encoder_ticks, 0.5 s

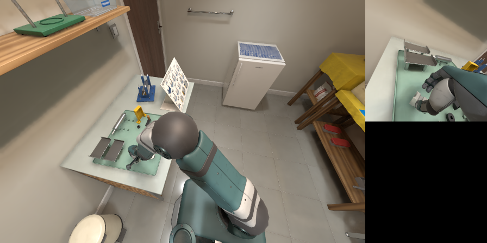R joints -71 40 116 -15 24, 211 532 75, -20 15 -97, 61 80 0, 32, tips 15 23 124, 21 70 125, 4 71 125. Torso joints 660. Base. Camera 12 189 803, 59 13 -80, 21 -98 0
1236,2498,3373,1875,2316,32,15,23,124,21,70,125,4,71,125,660,0,0,2048

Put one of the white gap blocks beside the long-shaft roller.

1239,2500,3374,1870,2320,32,15,23,124,21,71,125,4,71,125,660,0,0,2048
